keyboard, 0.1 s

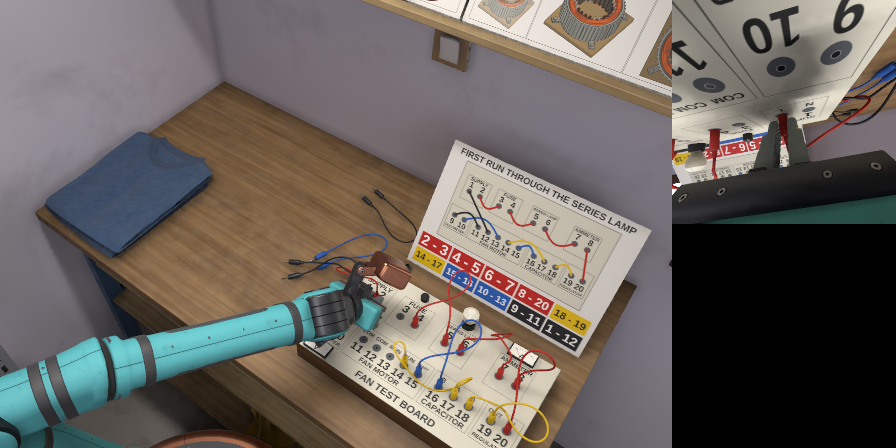R 72 1075 739, 46 66 60, -80 0 61, 11. Camera 1153, 0 75 66, 100 1 0

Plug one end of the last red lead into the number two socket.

> z10
